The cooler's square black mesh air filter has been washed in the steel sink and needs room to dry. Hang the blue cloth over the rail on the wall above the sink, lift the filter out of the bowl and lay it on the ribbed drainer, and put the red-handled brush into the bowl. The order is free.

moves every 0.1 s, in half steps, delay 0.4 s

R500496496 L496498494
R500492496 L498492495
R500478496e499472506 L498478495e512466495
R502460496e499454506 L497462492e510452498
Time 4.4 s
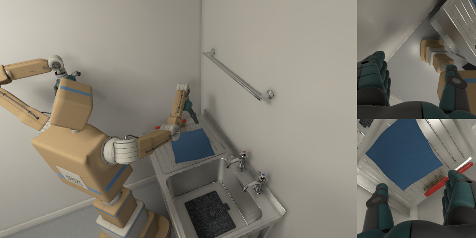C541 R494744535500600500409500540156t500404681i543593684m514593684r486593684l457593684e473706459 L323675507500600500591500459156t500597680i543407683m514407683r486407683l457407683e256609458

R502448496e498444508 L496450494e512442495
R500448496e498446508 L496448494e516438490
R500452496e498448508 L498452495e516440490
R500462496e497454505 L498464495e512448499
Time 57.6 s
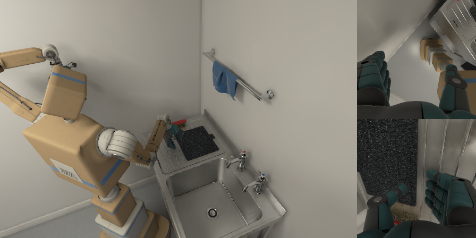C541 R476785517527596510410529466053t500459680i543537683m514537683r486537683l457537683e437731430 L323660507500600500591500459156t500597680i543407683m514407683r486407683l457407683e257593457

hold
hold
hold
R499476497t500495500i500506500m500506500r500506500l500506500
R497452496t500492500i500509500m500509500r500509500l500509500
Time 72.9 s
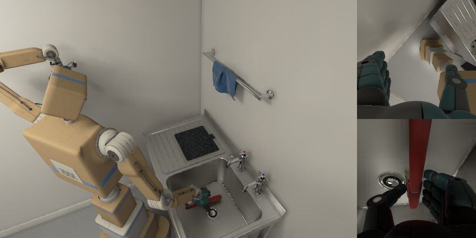C541 R525854427531592523464489593050t500457680i543533684m514533684r486533684l457533684e461734372 L323660507500600500591500459156t500597680i543407683m514407683r486407683l457407683e257593457

Rt500499500
R498494499t500502500
R492478494
R486460488
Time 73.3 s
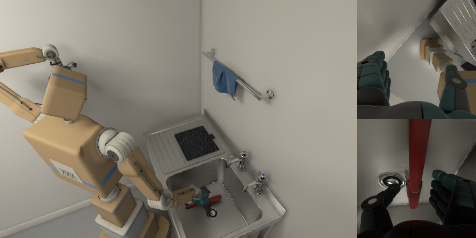C541 R525854427531592523464489593087t500440680i543553684m514553684r486553684l457553684e461734372 L323660507500600500591500459156t500597680i543407683m514407683r486407683l457407683e257593457

R480444486
R479432485
R479426485502500501500
R482422486
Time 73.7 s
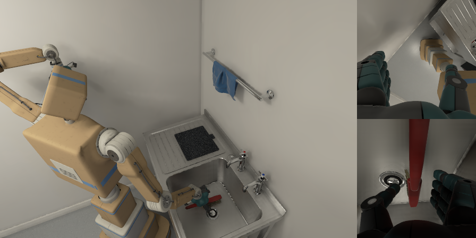C541 R524851426531592523465489593088t500441680i543555684m514555684r486555684l457555684e460734369 L324660507500600500591500459156t500597680i543407683m514407683r486407683l457407683e257593457

R485410490
R488398492
R488394494
R488392494
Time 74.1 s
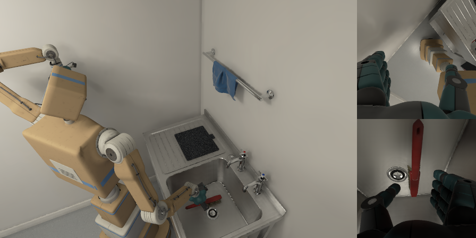C541 R520836423531592523465489593088t500441680i543555684m514555684r486555684l457555684e456731354 L323660506500600500591500458156t500597680i543407683m514407683r486407683l457407683e257593457

R488392494
R488392494
R489396495
R491404495
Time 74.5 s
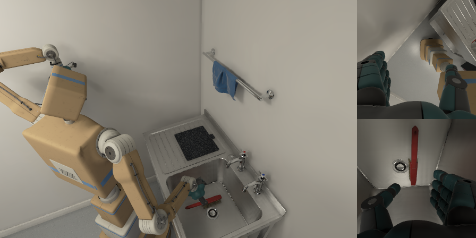C541 R517814421531592523465489593088t500441680i543555684m514555684r486555684l457555684e457723340 L323660507500600500591500459156t500597680i543407683m514407683r486407683l457407683e257593457

R491426495
R493448496
R496474498
hold
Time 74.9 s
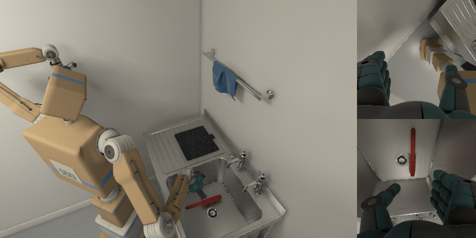C541 R515791420531592523465488593088t500441680i543555684m514555684r486555684l457555684e467710330 L323660507500600500591500459156t500597680i543407683m514407683r486407683l457407683e257593457

R499496497
hold
hold
hold
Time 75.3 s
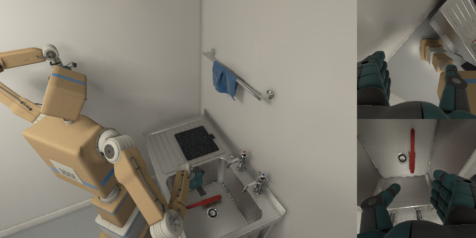C541 R514782419531592523465489593088t500441680i543555684m514555684r486555684l457555684e475699326 L323660507500600500591500459156t500597680i543407683m514407683r486407683l457407683e257593457

hold
R497498501
R498498504
R499498502
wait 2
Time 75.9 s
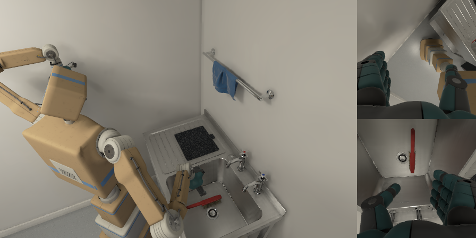C541 R514782419531592523465489593088t500441680i543555684m514555684r486555684l457555684e475699326 L323660507500600500591500459156t500597680i543407683m514407683r486407683l457407683e257593457

hold
hold
hold
hold
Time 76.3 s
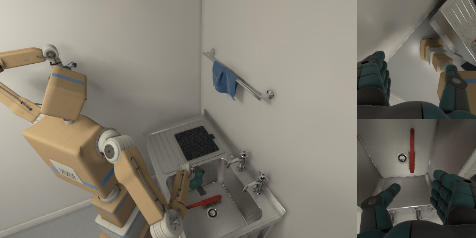C541 R514782420531592523465489593088t500441680i543555684m514555684r486555684l457555684e475700326 L323660507500600500591500459156t500597680i543407683m514407683r486407683l457407683e257593457

hold
hold
hold
hold
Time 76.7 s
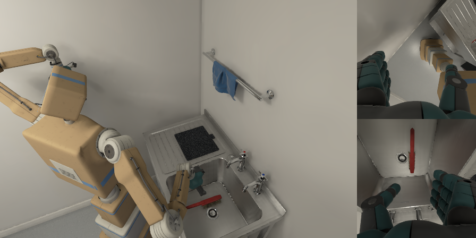C541 R514782420531592523465489593088t500441680i543555684m514555684r486555684l457555684e475700326 L323660507500600500591500459156t500597680i543407683m514407683r486407683l457407683e257593457

hold
hold
hold
hold
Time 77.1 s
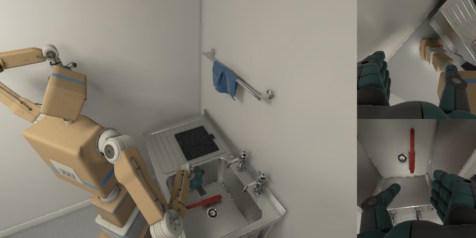C541 R514782420531592523465489593088t500441680i543555684m514555684r486555684l457555684e475700326 L323660507500600500591500459156t500597680i543407683m514407683r486407683l457407683e257593457

done
